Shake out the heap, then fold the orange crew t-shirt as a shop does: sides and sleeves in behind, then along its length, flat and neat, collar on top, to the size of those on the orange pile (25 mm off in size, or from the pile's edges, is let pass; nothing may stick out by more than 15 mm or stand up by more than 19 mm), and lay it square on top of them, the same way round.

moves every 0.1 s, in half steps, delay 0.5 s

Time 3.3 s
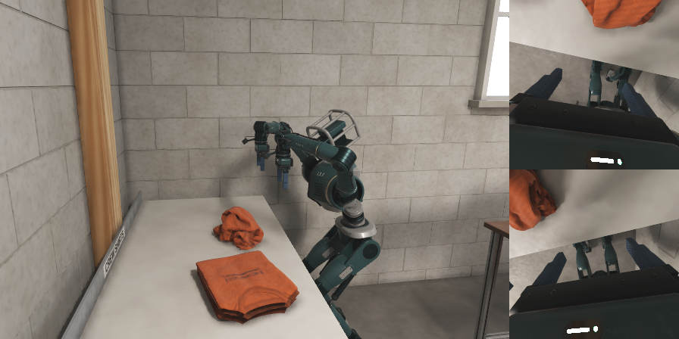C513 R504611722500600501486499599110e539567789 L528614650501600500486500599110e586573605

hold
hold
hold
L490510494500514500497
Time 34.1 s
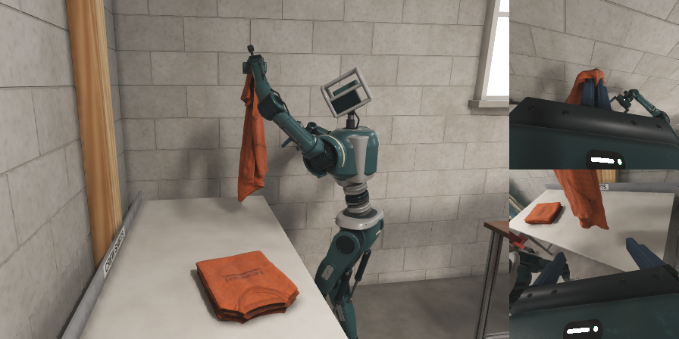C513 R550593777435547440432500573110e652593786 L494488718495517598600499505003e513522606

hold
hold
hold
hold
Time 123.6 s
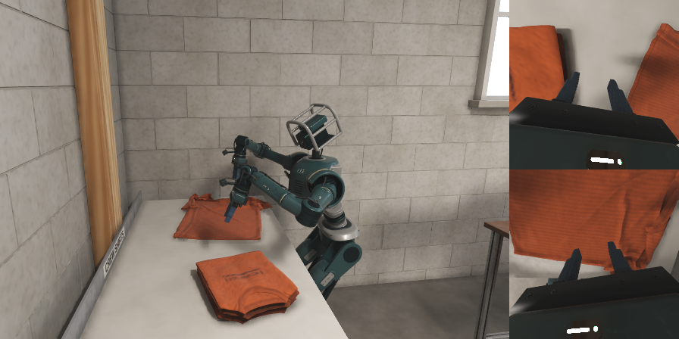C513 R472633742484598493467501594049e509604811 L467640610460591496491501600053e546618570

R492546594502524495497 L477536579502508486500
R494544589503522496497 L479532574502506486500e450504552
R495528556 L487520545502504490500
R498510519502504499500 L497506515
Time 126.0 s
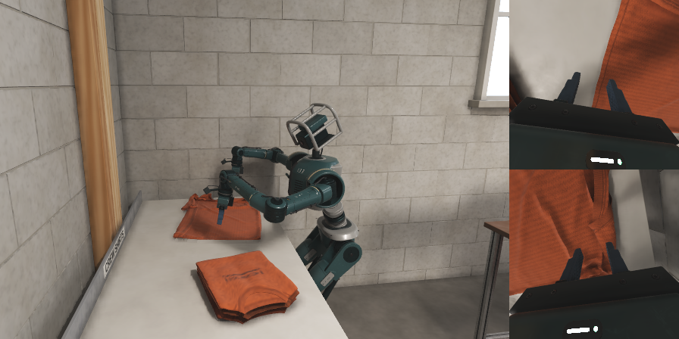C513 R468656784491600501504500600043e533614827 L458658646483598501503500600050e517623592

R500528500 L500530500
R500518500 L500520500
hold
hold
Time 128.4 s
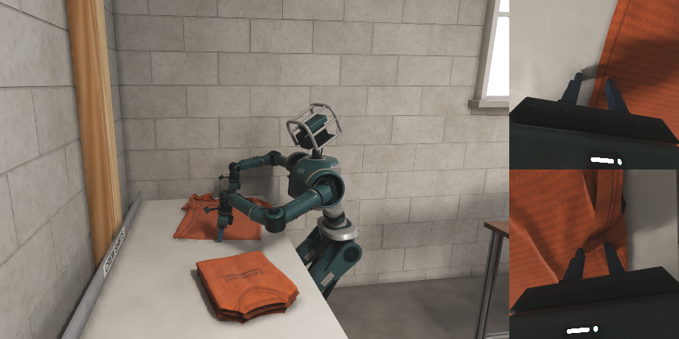C513 R464679784491600500504500600036e531618826 L457681651483599501504500600043e518634595

R500500500
R500500500500500500494 L500500500498500501493
hold
L500500500500500500500
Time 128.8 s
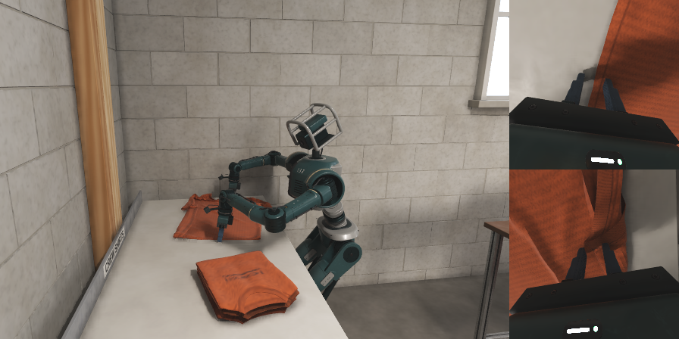C513 R464679784491600500504500600026e531618826 L457681651483599501504500600032e518634595

hold
R500500500500500500494 L500500500500500500493
hold
hold
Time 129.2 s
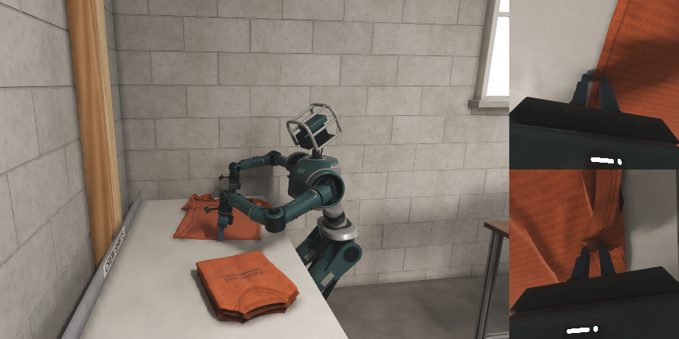C513 R464679784491600500504500600018e531618826 L457681651482598500504500600022e518634595

hold
R498500501500500500495 L500500500500500500494
hold
R500500500500500500504
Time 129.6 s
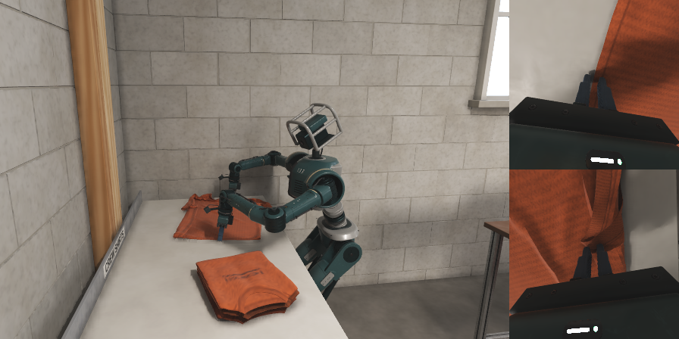C513 R464679784491600500504500600012e531618826 L457681651483598500504500600015e518634595

hold
R500500500500500500494 L500500500500500500495
hold
hold
hold
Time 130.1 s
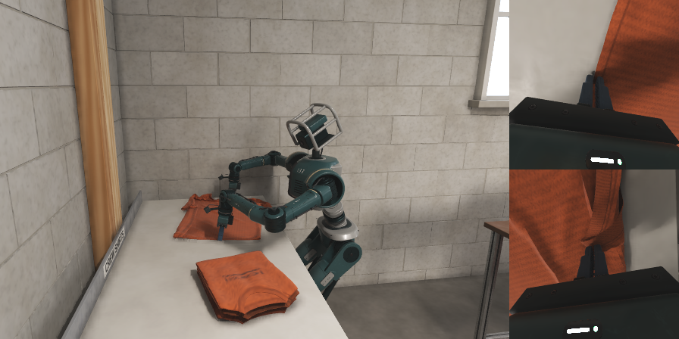C513 R464679784491600500504500600004e531618826 L457681651483598500504500600007e518634595

hold
hold
hold
hold
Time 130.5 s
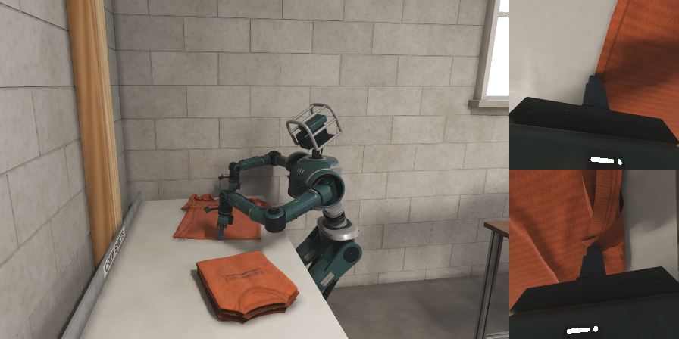C513 R464679784491600500504500600000e531618826 L457681651483598500504500600000e518634595

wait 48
R501488502 L498496496
R503478505 L499492494
R504472507 L500490491
R504472507 L501492493
R501472506 L500492491
R501474506 L500492491e503488492
R502484504e502490504 L500494496
hold
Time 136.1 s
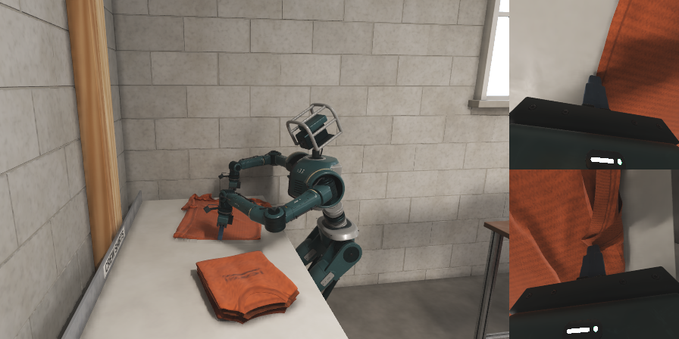C513 R464677785491600500504500600000e532618826 L457680651483598500504500600000e518634595

hold
hold
R499508498500500500514 L499498503500500500516
R497514495500500500528 L501498506500500500533
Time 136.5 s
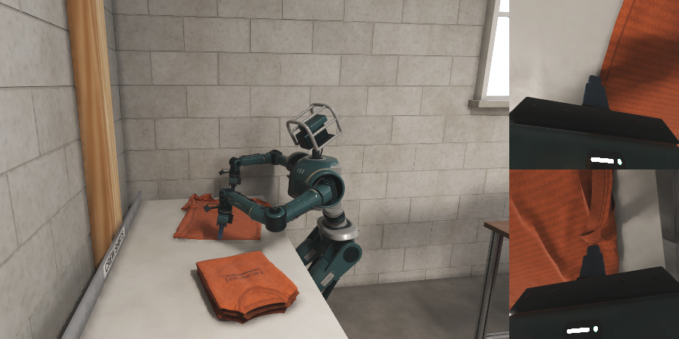C513 R464671786491600500503500600000e533617827 L457679649483598501504500600000e518632594

R496518493 L500498509
R496518493500500500531 L500498509500500500537
R499520494 L499496507
R499518494 L501496506
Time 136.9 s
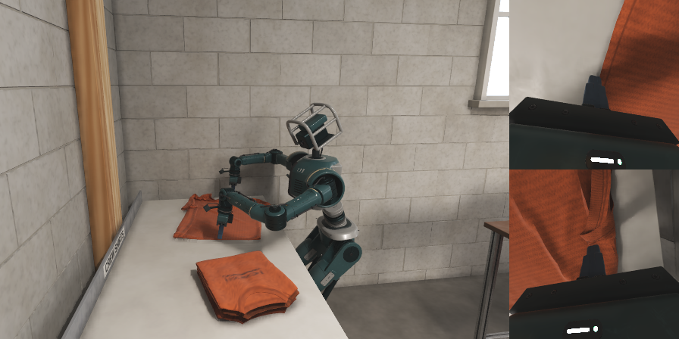C513 R465670786491600500504500600000e533616827 L457678649483598500504500600000e518631593

L500498504
R499504498
hold
L500502500
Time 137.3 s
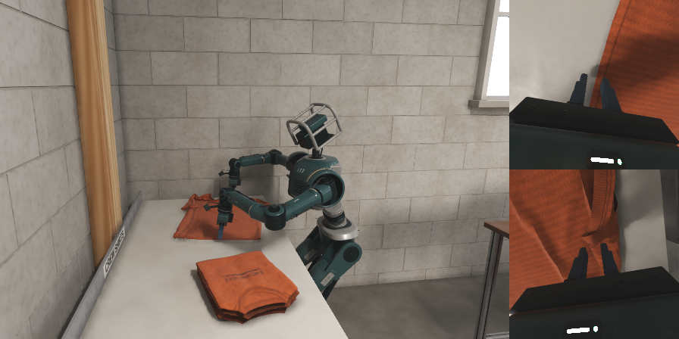C513 R464674785491600500504500600029e532617826 L457678650483598500503500600030e518631594

R500506500 L500506500
R500512500 L500512500
R500516500 L500516500
R500516500 L500518500
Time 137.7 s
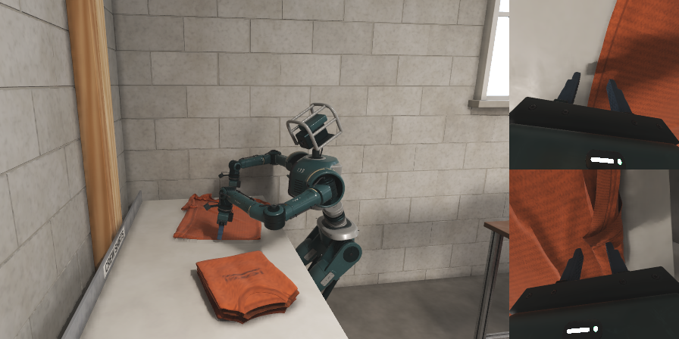C513 R464676784491600500504500600042e531617826 L457678651483598500503500600049e517631595

R500516500 L500516500
R500514500 L500516500
R500508500
R500504500
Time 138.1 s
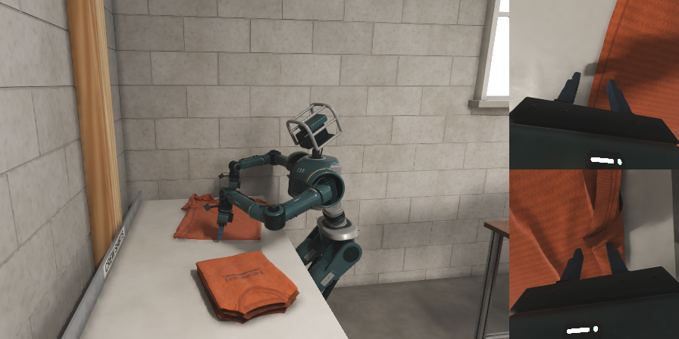C513 R464677784491600500504500600042e531617826 L457679651483598500503500600049e517632595

hold
hold
hold
hold
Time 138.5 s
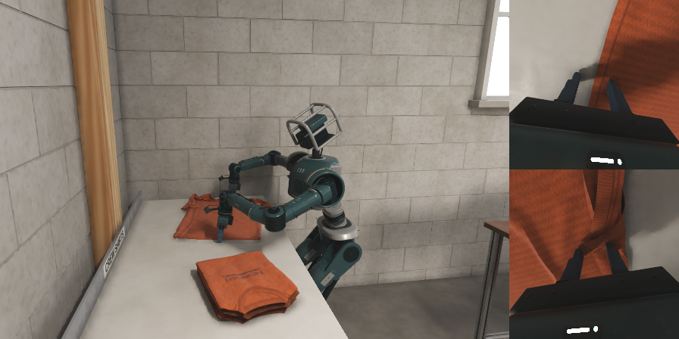C513 R464681784491600500504500600042e531618826 L457682651482598501504500600049e518633595

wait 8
R500504500500500500492 L502506499499500498494
hold
hold
hold
R500504500499500498494 L499504498498500501492
hold
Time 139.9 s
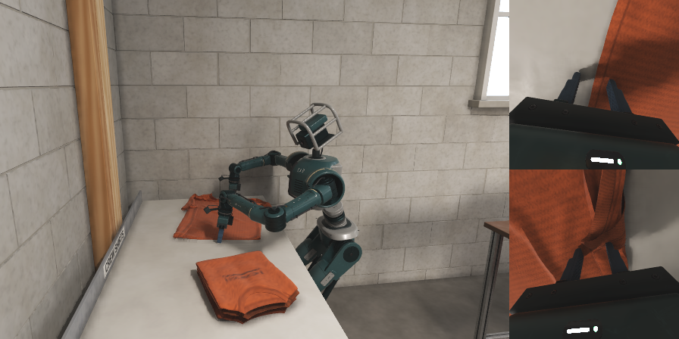C513 R464681784491600500504500600042e531618826 L457682651482598501504500600049e518633595

hold
hold
R499502498498500501494 L501506497499500498493
hold
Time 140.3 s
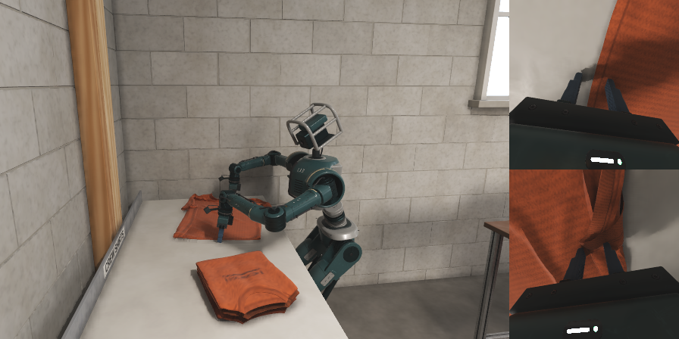C513 R464681784491600501504499600034e531618826 L457682651483598501504499600044e518633595

hold
hold
R502504499500500500494 L501504497497500499493
hold
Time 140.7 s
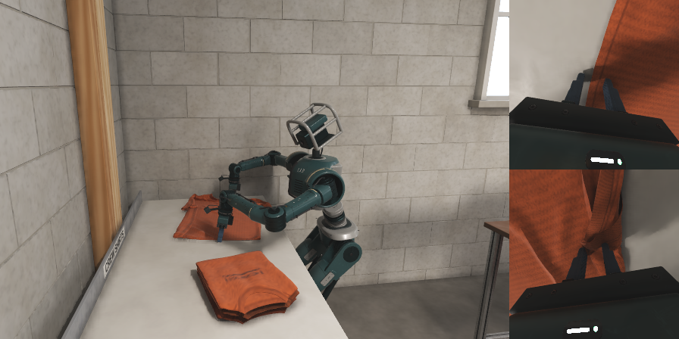C513 R464681784492600501504500600024e531618826 L457682652482598501504500600032e518633595

L499506498500500500497
hold
hold
R500504500499500498493 L501506497497498499493
hold
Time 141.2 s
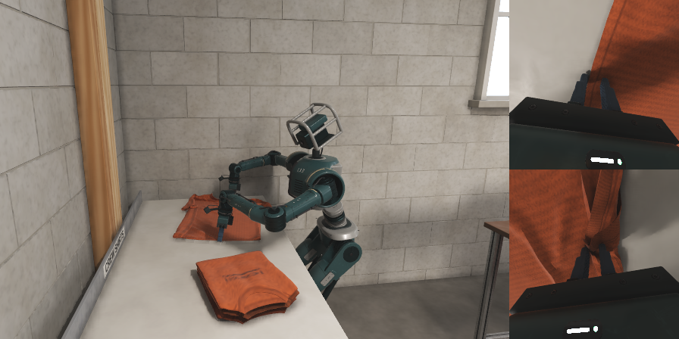C513 R464681784491600500504500600017e531618826 L457682651483598501504500600022e518633595

hold
hold
R499504498500500500497 L499506498500500500495
hold
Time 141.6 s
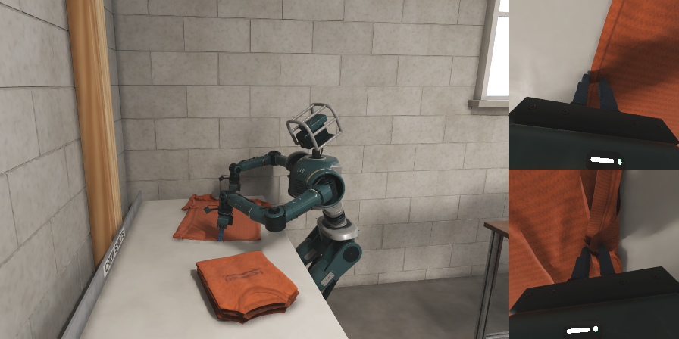C513 R464681784491600501504500600017e531618826 L457682651482598501504499600020e518633595

L501506497499500498500
hold
hold
hold
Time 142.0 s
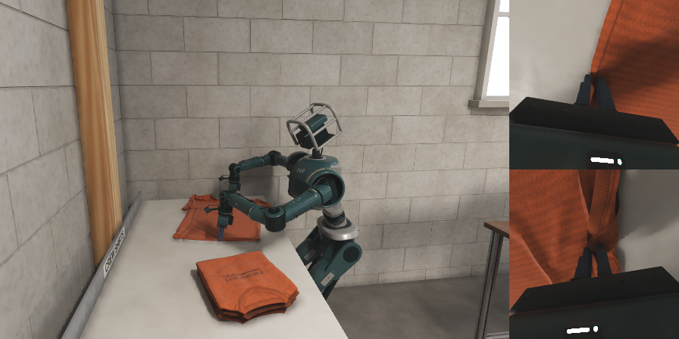C513 R464681784491600500504500600011e531618826 L457682651482598501503500600013e518633595

hold
hold
hold
hold
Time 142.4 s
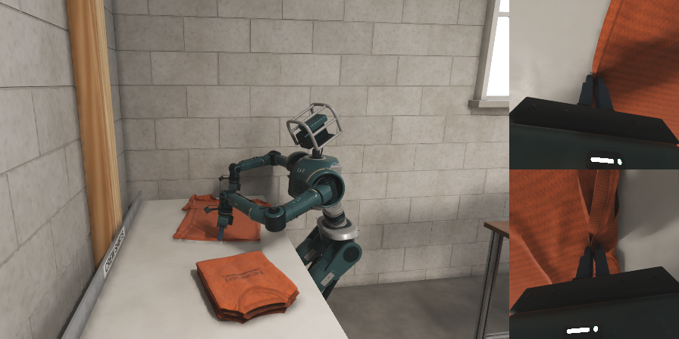C513 R464681784491600501504500600006e531618826 L457681651482598501503500600008e518633595

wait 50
R502492499 L501498497
R503482501 L501490493
R502474504500500500495 L500484491500500500495
R502472504 L500482491
R502476504 L500488491
R502480504 L500494487
R505482504 L499498485
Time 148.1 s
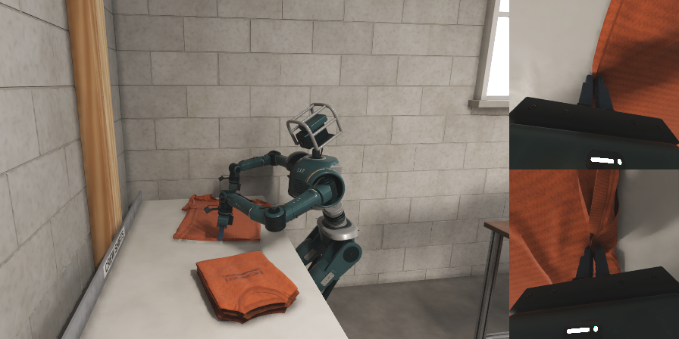C513 R464680784491600501504500600006e531618826 L457681651483598501503500600007e518633595

R505482504 L500498487
R503482505 L500498487
R503484505 L500498487
R502490504
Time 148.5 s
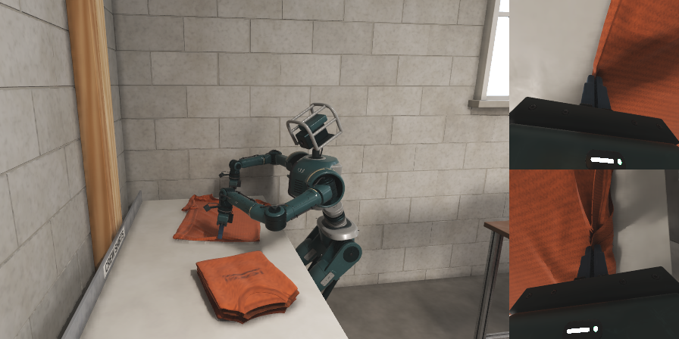C513 R464675785491600501504500600003e532617826 L457678649483598501504500600003e518632594

hold
hold
hold
R500514500 L500502500
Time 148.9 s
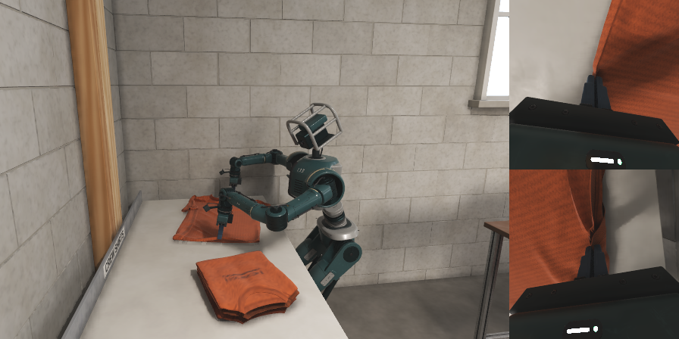C513 R465671786491600501504500600003e533616827 L457678646483598501504500600003e519631592

R499526503 L500504500
R499532503 L500506500
R499532503
R499532503 L500504500
R500530504500500500510 L500504500
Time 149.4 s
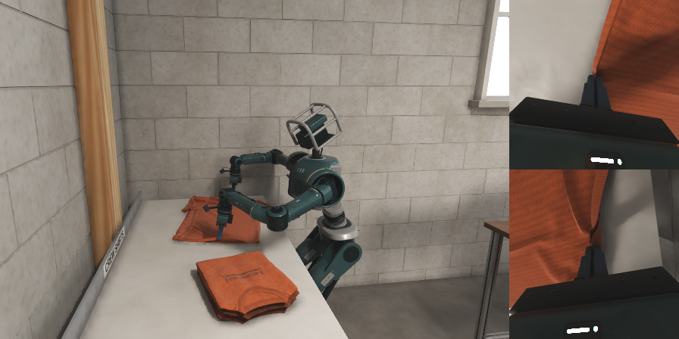C513 R465670787491600501504500600003e534616827 L457677645483598501503500600003e520631592

R502520504
R501508502
hold
hold
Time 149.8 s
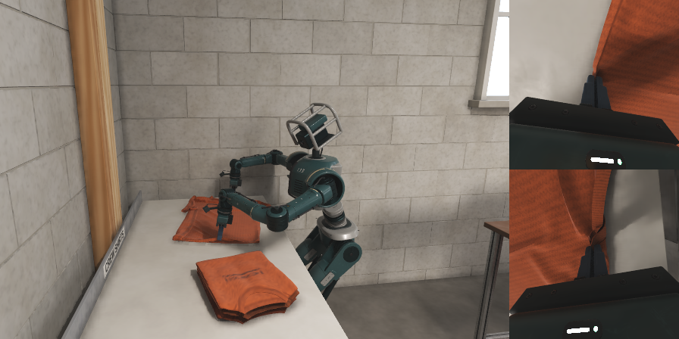C513 R465676787491600501504500600003e534617827 L457678645483598501503500600003e520632592

hold
hold
hold
hold
